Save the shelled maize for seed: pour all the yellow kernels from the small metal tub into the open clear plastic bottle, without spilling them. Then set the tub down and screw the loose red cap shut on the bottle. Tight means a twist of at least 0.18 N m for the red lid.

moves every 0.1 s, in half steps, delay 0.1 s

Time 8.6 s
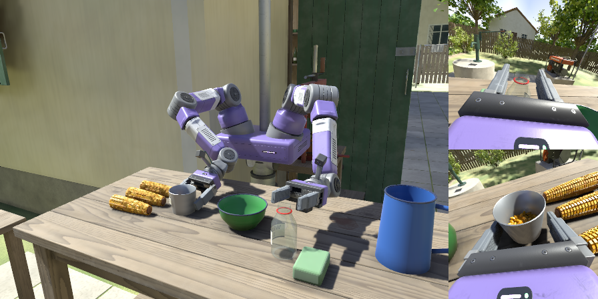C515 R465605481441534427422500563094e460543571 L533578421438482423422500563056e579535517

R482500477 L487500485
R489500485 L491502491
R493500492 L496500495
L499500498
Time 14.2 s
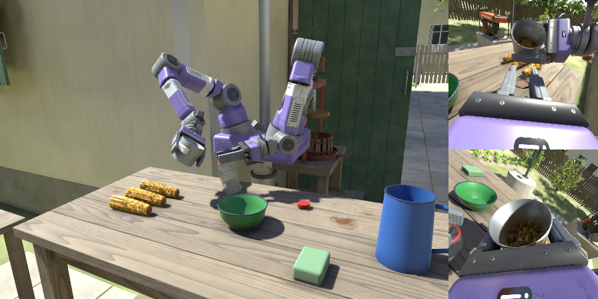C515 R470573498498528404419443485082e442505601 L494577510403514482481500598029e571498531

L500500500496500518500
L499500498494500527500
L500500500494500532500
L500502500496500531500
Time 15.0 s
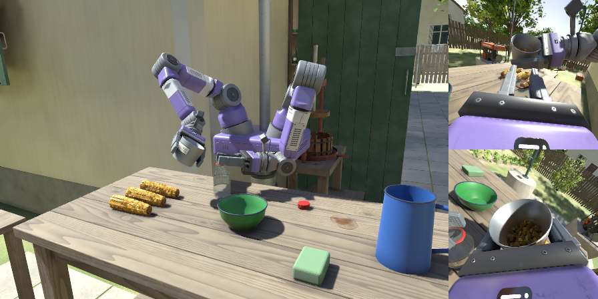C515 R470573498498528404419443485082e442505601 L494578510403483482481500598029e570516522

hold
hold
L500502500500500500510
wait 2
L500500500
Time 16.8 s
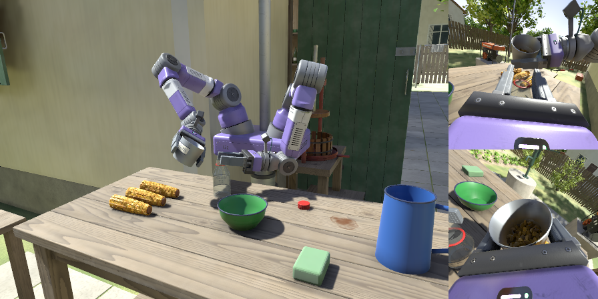C515 R470573498498528404419443485082e442506601 L495577510403483482481500598039e571515522

L500500500500500500495
L501500502
hold
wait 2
L500500500500500500495
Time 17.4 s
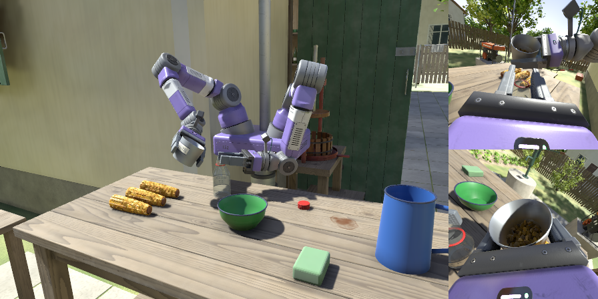C515 R470573498498528404419443485082e442506601 L495577510403483482481500598034e572515522

hold
L500500500500500500495
hold
L500500500500500500495
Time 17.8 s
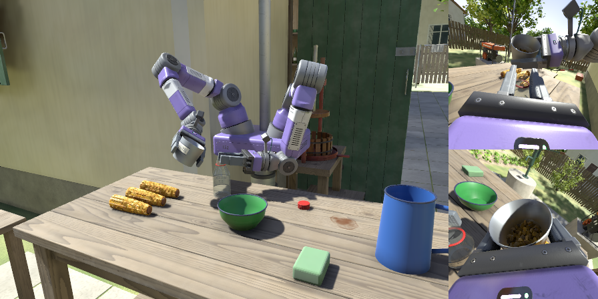C515 R470573498498528404419443485082e442506601 L495577510403483482481500598029e572515522

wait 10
L500498500501500497500
L500494500502500493500
L498494501503500484500
L498496501504500475500
L498498501505502471500
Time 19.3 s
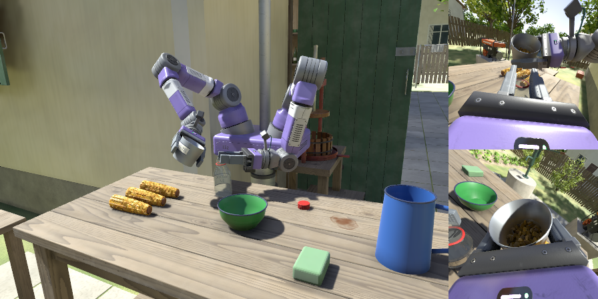C515 R470573498498528404419443485082e442506601 L495577510402492481481500598029e572508525

L499498498505500471500
L499500498504500475500
L499500503503500482500
L500500500501500491500
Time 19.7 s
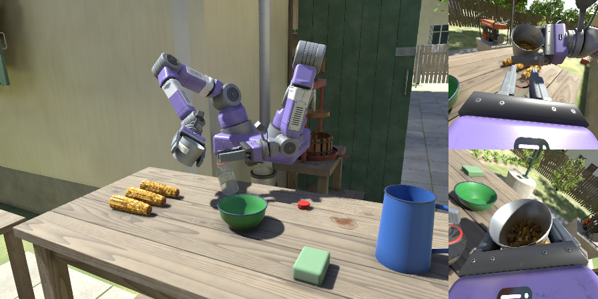C515 R470573498498528404419443485082e442506601 L495577510402512482482500598029e572497531

hold
hold
hold
R503506501503494509490
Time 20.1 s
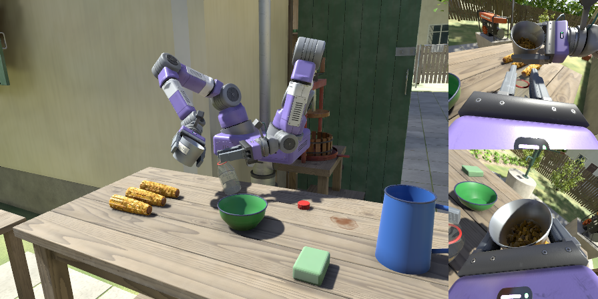C515 R470573498498528404419443485082e442506601 L495576510403514482482500598029e572497531

R506512500508488516500
R513510500509484522500
R515506501513480527500
R518502503520476527500
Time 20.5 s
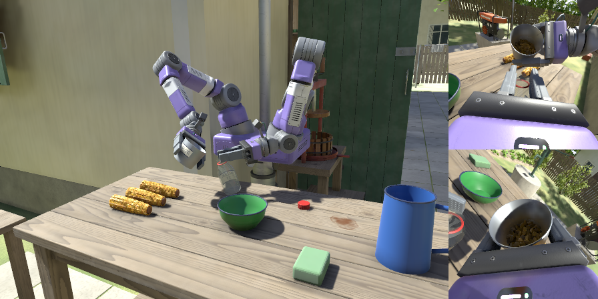C515 R472575498503534406430434474082e444504601 L495576510403514482482500598029e572497531

R518504503524472528500
R519506500528470528500
R519508500533470529500
R517506501535472528500
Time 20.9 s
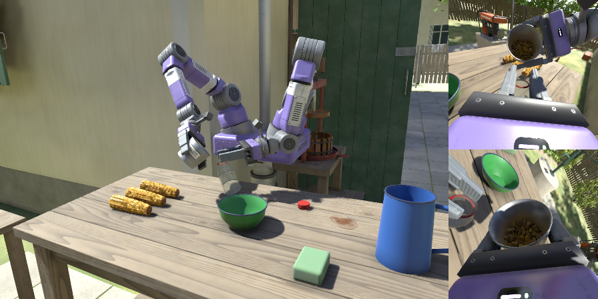C515 R477576498514556418457429444082e453493600 L495576510403514482482500598029e572497531

R517506501537474528500
R515506501539476527500
R513504502539476527500
R512502504538478525500e561490467
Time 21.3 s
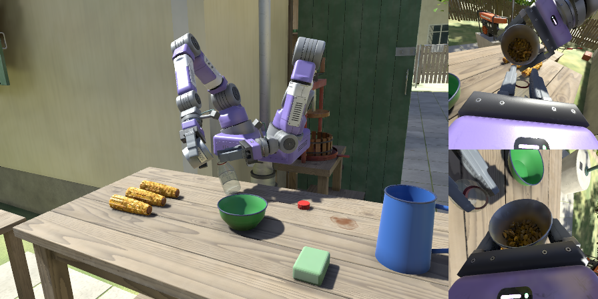C515 R480578498515576437480440422082e465487595 L495576510403514482482500598029e572497531

R509504509540480525500e553500468
R505504515542480524500
R505502515544480523500
R505502515543482522500
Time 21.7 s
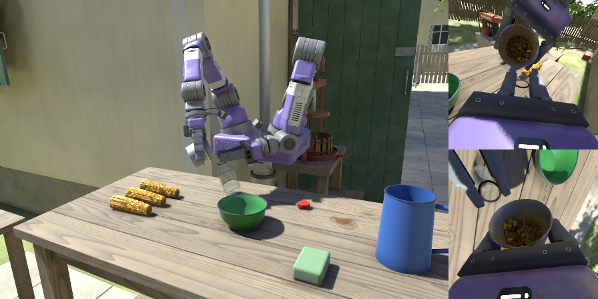C515 R482578501506595469506469405082e479488585 L495576510403514482482500598029e572497531

R504502513542484520500
R503500514544486519500
R501498515546486516500
R498498513545486515500
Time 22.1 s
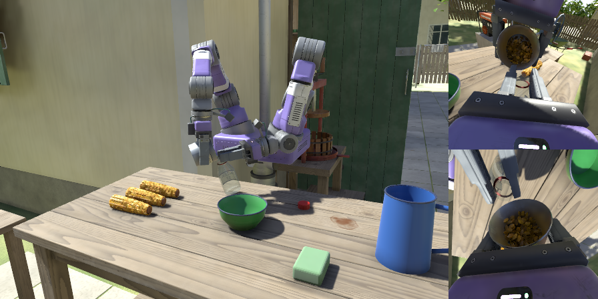C515 R482578503494600502519503402082e487498574 L495576510403514482482500598029e572497531

R498498513544486511500
R497498511537490509500
R497498509525494506500
R497498505503500501500
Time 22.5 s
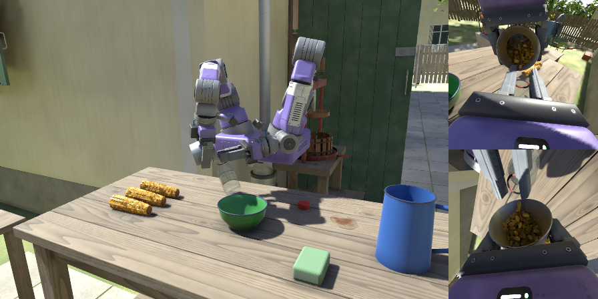C515 R482578506486595527526530408082e493514564 L495577510403514482482500598029e572497532

R499498503480506498500
R501496502465510495500
R501498504458512493500
R501498504453512492500
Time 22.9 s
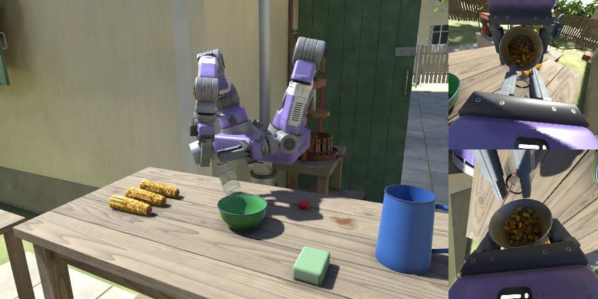C515 R482578506489599510522513403082e490503571 L495576510403514482482500598029e572497531

R501498504449514492500
R501496504446514490500
R499494504446514490500
R499494503447514492500
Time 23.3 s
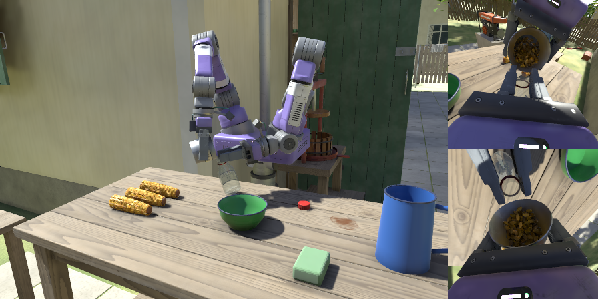C515 R482577507495596473511474404082e485485586 L495576510403514482482500598029e572497531

R500494500447514492500
R501492497447512492500
R501490491447512492500
R503488489446512490500
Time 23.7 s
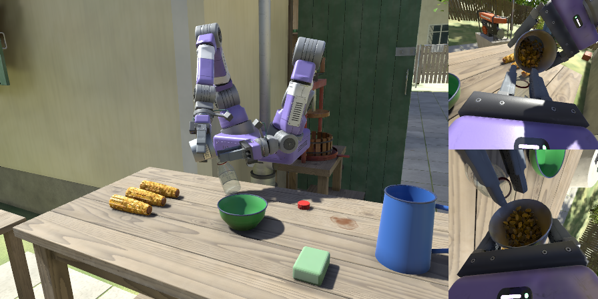C515 R481576507495575434498434425082e491476595 L495576510403514482482500598029e572497531

R502486487444512491500
R498486488445514493500
R497484491445514493500
R497482492445512493500
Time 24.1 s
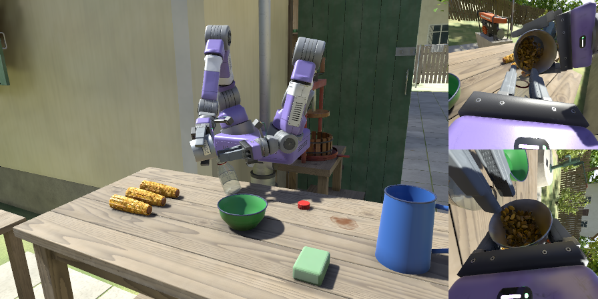C515 R481573505491544410487410458082e498480588 L495576510403514482482500598029e572497531

R496482495445512493500e512554441
R499484496451510493500
R501488497463508496500
R499492498478504497500
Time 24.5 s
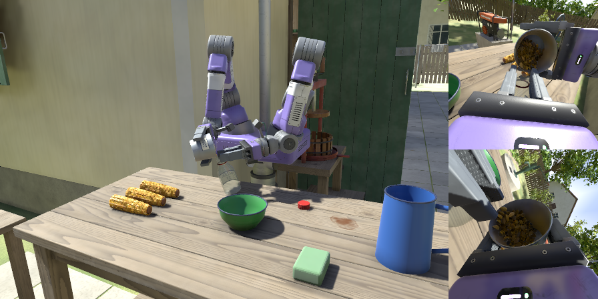C515 R481570504485511402480402492082e500491577 L495576510403514482482500598029e572497532

R500496500491502499500
hold
hold
hold
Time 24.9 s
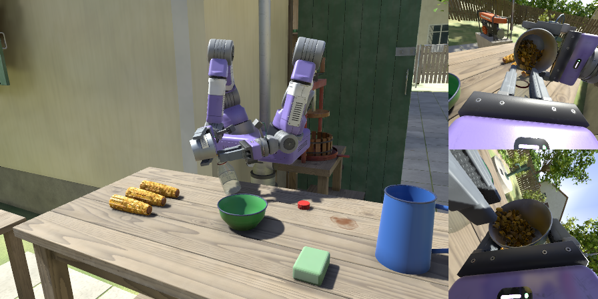C515 R481570504484507402480402496082e500492576 L495576510403514482482500598029e572497531

hold
hold
hold
hold
